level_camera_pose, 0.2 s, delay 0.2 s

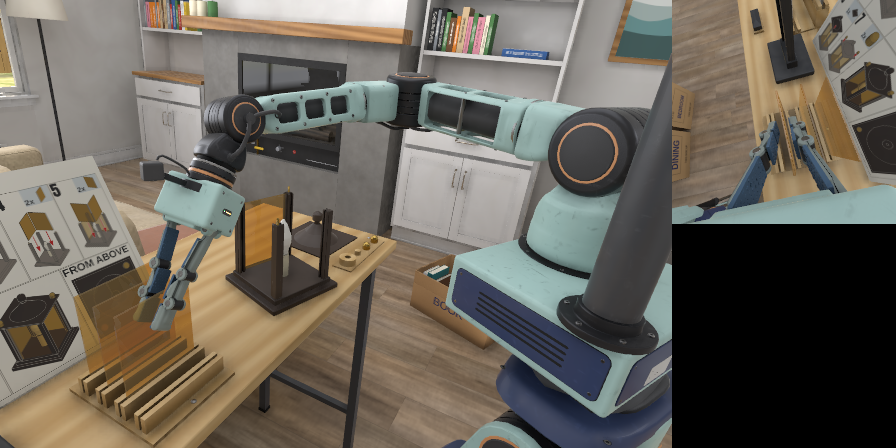R -212 342 465, -28 83 -49, -88 -1 48, 20. Base. Camera 1277, 3 39 92, 100 -8 0
R447585366472583451412499548020 B500500500

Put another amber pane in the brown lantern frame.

R447585366473583452412499548000
